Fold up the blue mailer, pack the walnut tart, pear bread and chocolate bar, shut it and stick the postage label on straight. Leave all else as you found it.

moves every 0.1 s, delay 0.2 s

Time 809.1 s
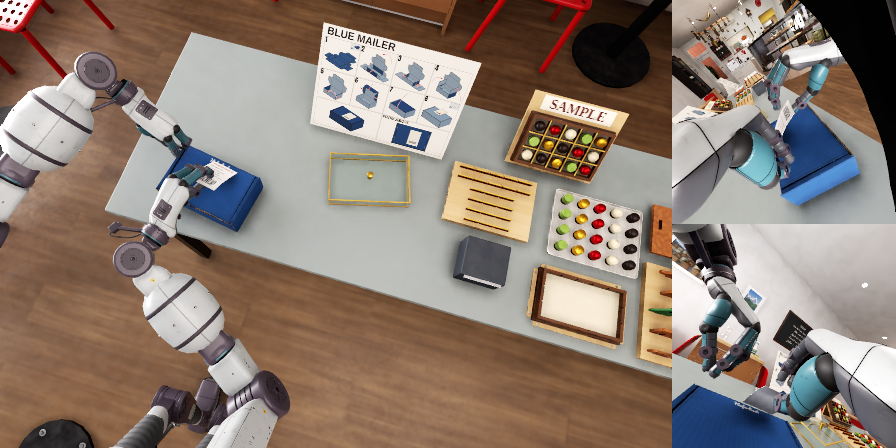C573 R418744355541561568536421550022t521535654i530578654m506578654e460764218 L400749380510599493411512545000t519450651i532435656m505436655e310712309

R497516494t500499500 Lt504477492i498515493m501507496
R497515494 Lt503482493i499512494m501506497
R498513495 Lt502491497i499507497m500503499
R499510497 Lt501499500i498501500m500501500
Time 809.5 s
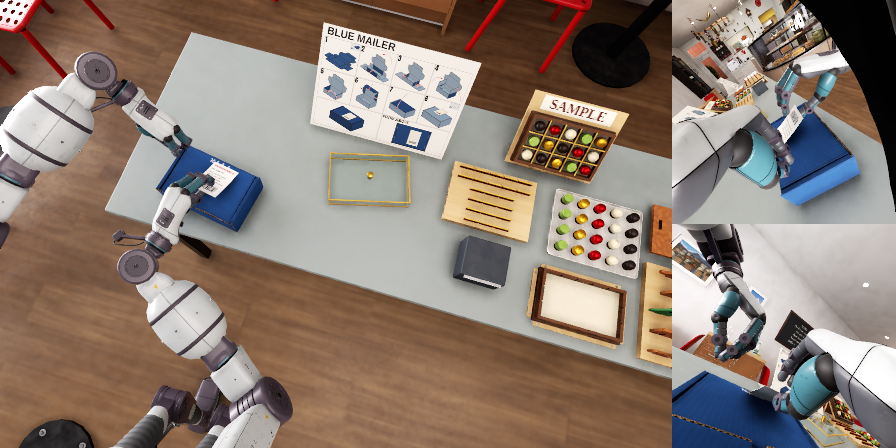C573 R417751352540561568536421550022t521535654i530578654m506578654e460765214 L400749380510599493411512545000t520446650i532438654m506437653e310712309

R499505499 Lt500505501i498498501m500499500
hold
hold
hold
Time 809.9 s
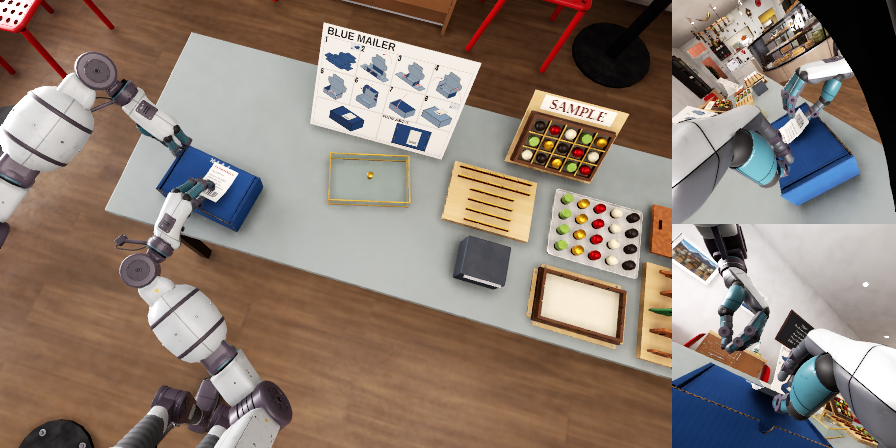C573 R416754351541561568536421550023t521535654i530578654m506578654e459765213 L400749380510599493411512545000t519448651i531436655m505437654e310712309

Rt501499499 Lt501496499i500503499m500502500
R500501499500499499500 L508501496t502486495i500509496m500505498
R499501499 L521502489501500500500t503478491i499515493m501508496
R499500499500499500500e505499501 L532502484t502486495i499509496m501505498
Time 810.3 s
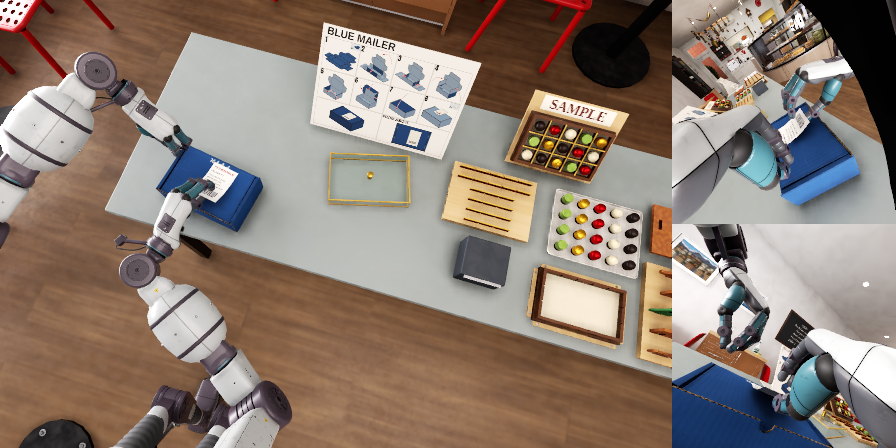C573 R416754351541561568535421550024t522534653i530578654m506578654e460765213 L402749378510599493411512545000t520448650i532438654m505438654e311712309

R499499498500498501500 L536502483501500501500t501495498i498503499m501502499
R499500499 L536503483501500501500t500503501i498497501m500499500e511505501
Rt499501500 L535505482501500501500t500505501i499497501m499499500e511506500
Rt499501501 L531510484
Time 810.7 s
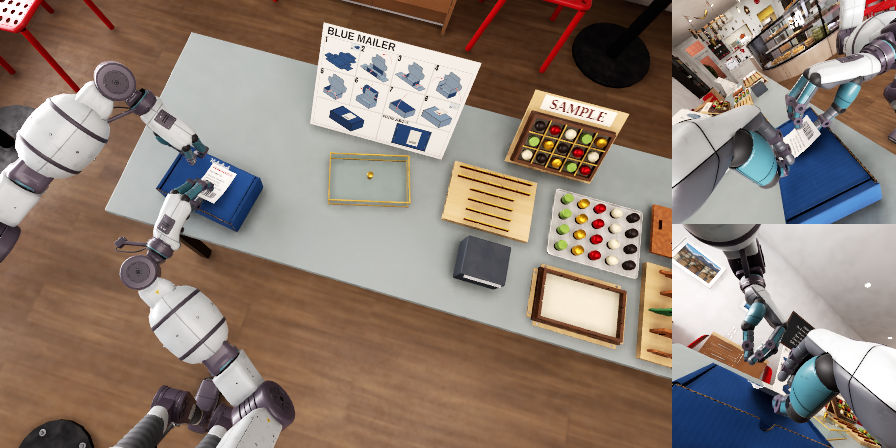C573 R415754351539561569535421551024t522534653i530578654m506578654e461765213 L415750372509599494411510545000t519447650i532437654m506437654e316715309

L528518487501500500500
L519523491501500500500t501497499i499503499m500501500
Rt500501500 L509519496t502486496i499509496m501504498
R500499500 L502513499t504477491i498515493m501507496
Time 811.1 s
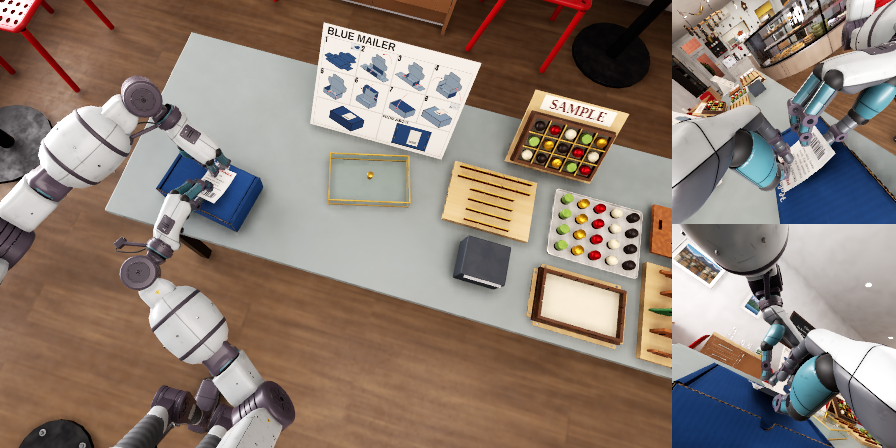C573 R415754351539561569535421551023t521534654i530578654m506578654e461765213 L426757366507600496411509545000t520451651i532436655m505437654e321719308

L499513499t503482494i499512495m501506497
L498512499t502491497i499506498m500503499
Li498506498
Lt503483493i497512495m501506497
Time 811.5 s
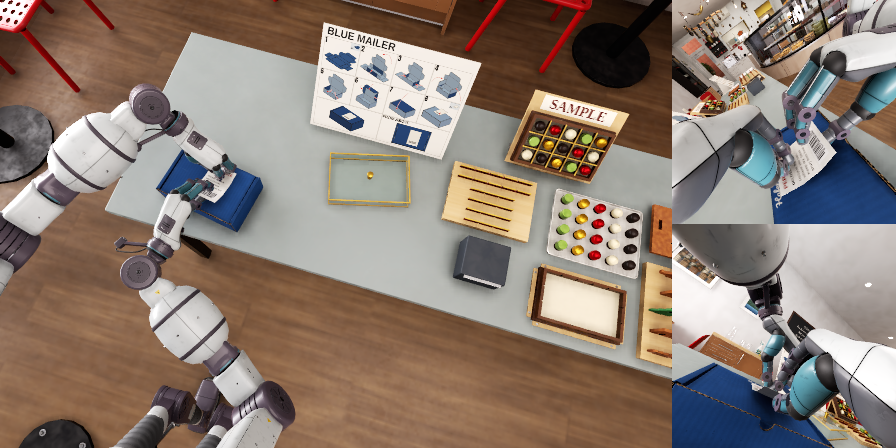C573 R415754351539561569535421550023t522534654i530578654m506578654e461765213 L427759366508600496411509545000t520446650i532438654m505438653e322720307

L498512500t504481492i497513494
hold
R499499499 Lt504481493
R498500498
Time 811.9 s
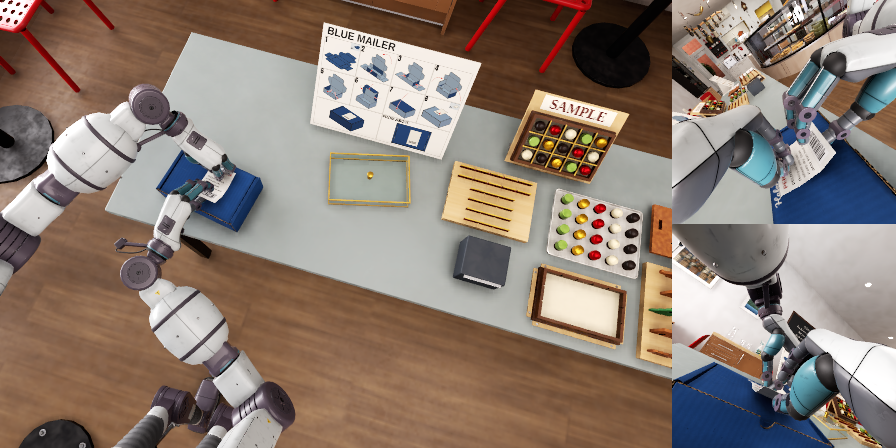C573 R415754350539561569535421551023t521535654i530578654m506578654e461765213 L427760366508600496411509545000t519446650i531438654m506438653e322720307

R498501497 Lt505481493i498514493
R498501497t500502500 Lt505481493
R499500498
R500500500t500502500
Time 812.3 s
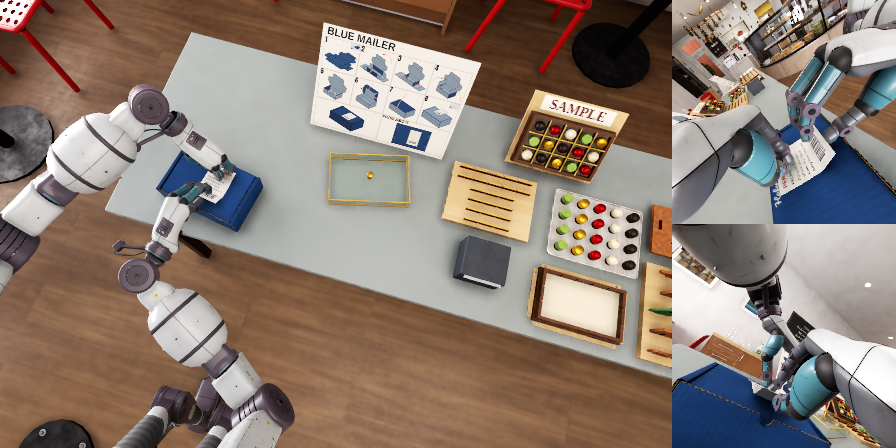C573 R414754348539561569535421551022t521535654i530578654m506578654e461766212 L426759366508600496411509545000t519445650i532438654m506437653e322720307

hold
hold
hold
hold
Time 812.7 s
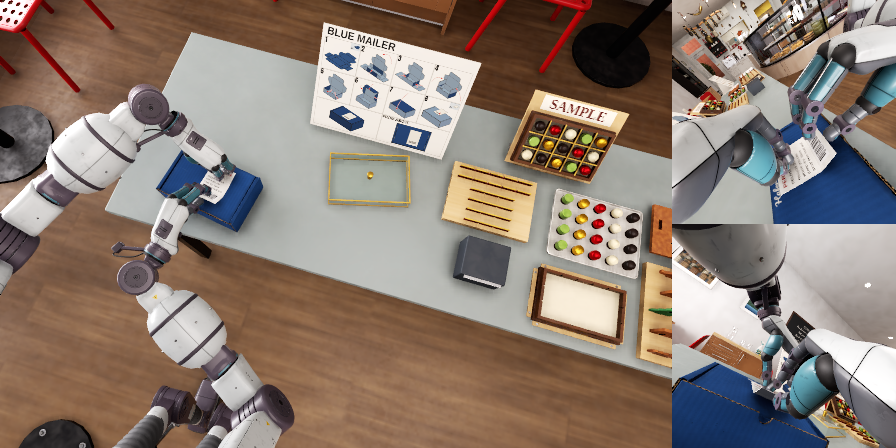C573 R414754348539561569535421551021t522537654i530578654m506578654e461766211 L426759366508600497411509545000t519445651i532437654m506437653e321720307

R501501503
hold
hold
hold
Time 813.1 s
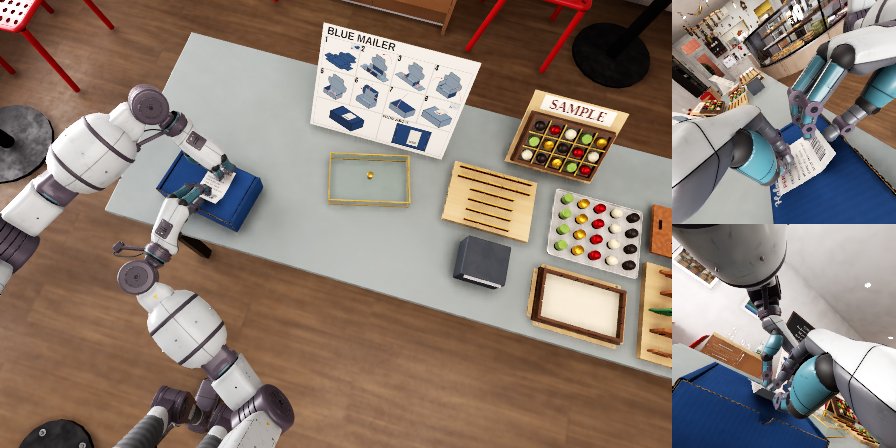C573 R414754348539561569535421551020t522537654i530578654m506578654e461766211 L426759366508600497411509545000t519444651i532437654m506437653e321720307

R497500495
R494500488
R490500479
R488497474499499500500e499503485
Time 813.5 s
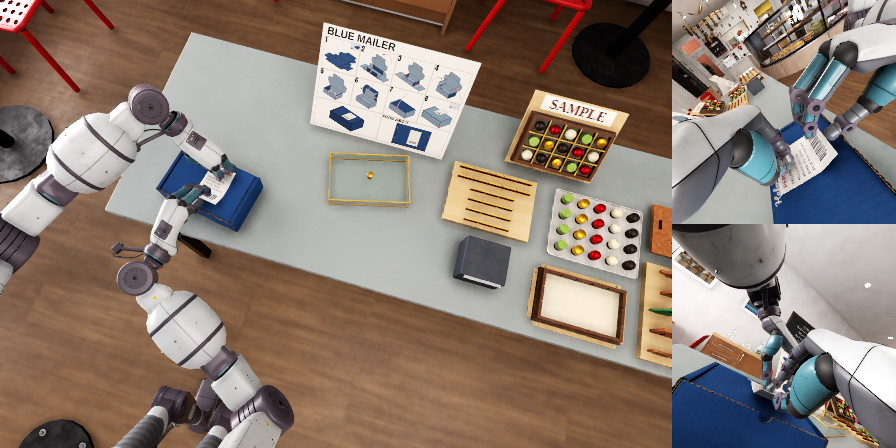C573 R413754346539561569535421551020t521537654i530578654m506578654e460766210 L426759366508600497411509545000t519444651i532437654m506437653e321720307

R491492467497497500500e506503480
R498487464495494501500e514503477
R510486465493493502500e524502474
R522484469493492501500e533498476
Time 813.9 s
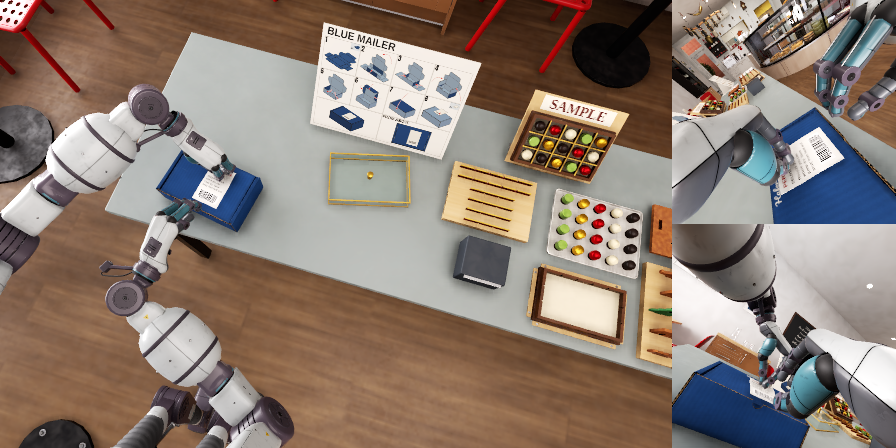C573 R409751332535564568533423555020t521537654i530578654m506578654e463768201 L426759366508600497411509545000t519444651i532437654m506437653e322720307

R531484475493492501500e540494479
R535486479493492502500e544491481
R538485482493492502500e546488484
R538485482493492501500e547485485
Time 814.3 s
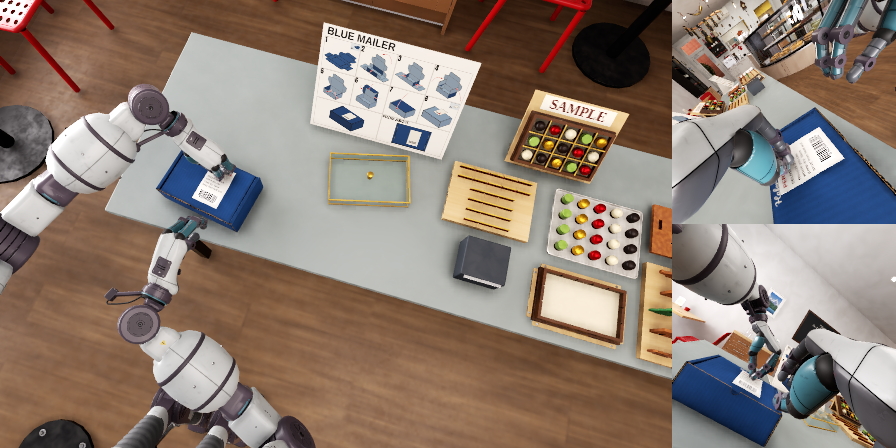C573 R421744319525572565527431567020t521537654i530578654m506578654e478766191 L426759366508600497411509545000t519444651i532437654m506437653e321720307

R538486482493492501500e549482485
R537486482493493502500e550478485
R537486482493493502500e552473485
R535487483493493501500e550471486
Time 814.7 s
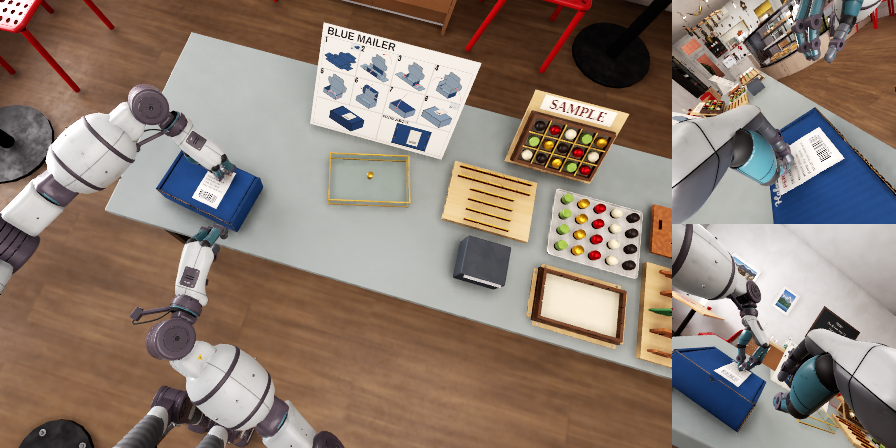C573 R435739311517578560521437575020t521537654i530578654m506578654e499758184 L426759366508600497411509545000t519444651i532437654m506437653e321720307

R522492490495495501500
hold
R500501502
hold
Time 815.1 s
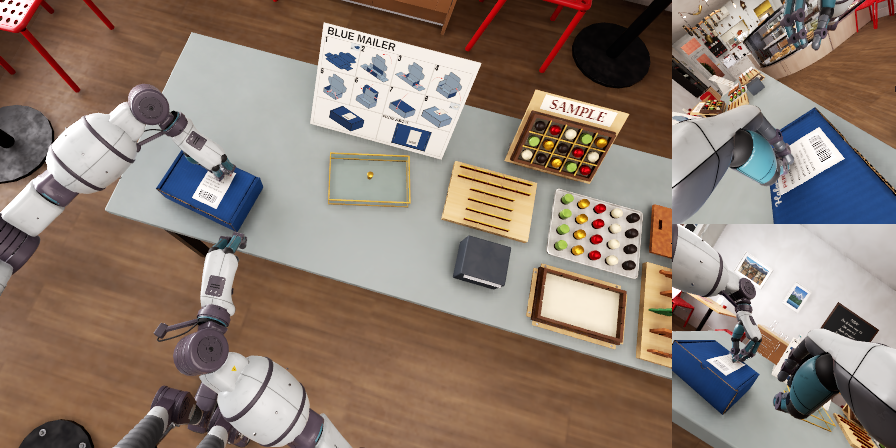C573 R444735305511582556517443580020t521537654i530578654m506578654e513750180 L426759366508600497411509545000t519444651i532437654m506437653e321720307

R501501502
hold
L500506500500500501500t504485494i497512495m500505498
L499496500500500502500t503500499i498500499m500495500
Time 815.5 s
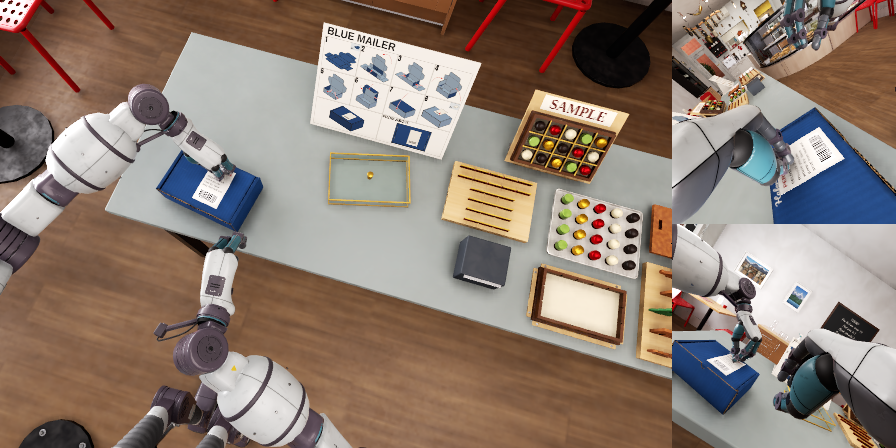C573 R444735306512582556517443580020t521537654i530578654m506578654e513750180 L426759366508600497411509545000t519444651i532437654m506437653e321720307

L498489496501500503500t502516502i499488501m500486501
L495485489502500504500t503518503i500485501
L492490481501501504500t502519503i500488501m500486501
L489498477i499490500
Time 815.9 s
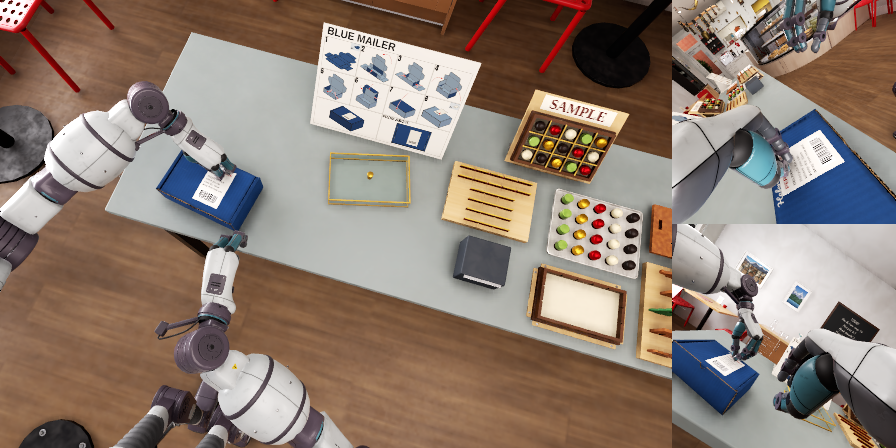C573 R444735306512582556517443580020t521537654i530578654m506578654e513750180 L425755363503600499411503545013t522459653i531425655m506425654e319718308

L490505481m500495500
L494509489
L498510496
L500511499
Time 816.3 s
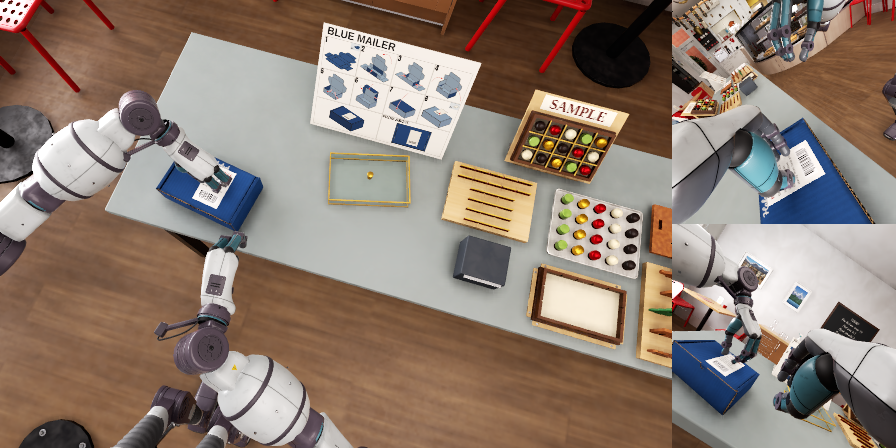C573 R444735306512582556517443580020t521537654i530578654m506578654e513750180 L421757357502600499411503546027t522466653i530418655m506418654e313720305

L500511500500500500500
L500511500
L499510499
hold
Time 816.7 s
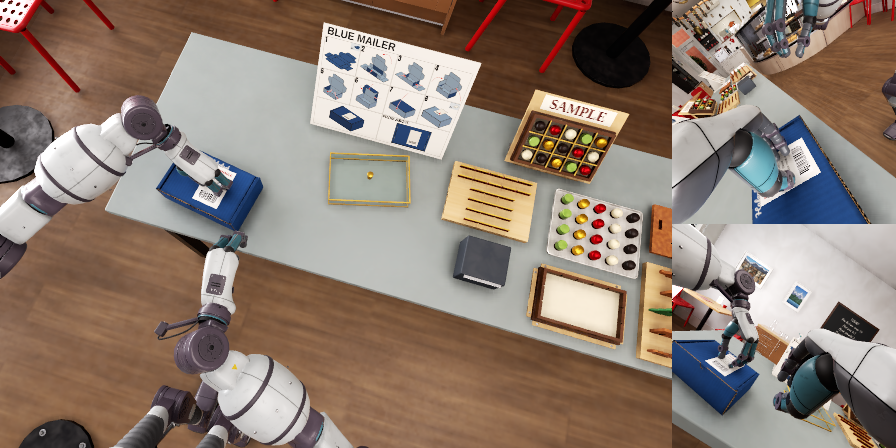C573 R444735306512582556517443580020t521537654i530578654m506578654e513750180 L421759357502600499411502546027t522466653i530418655m506418654e313721304

L500505499t500501500
L500498500t501502500
L498492497e493496501
L495489491
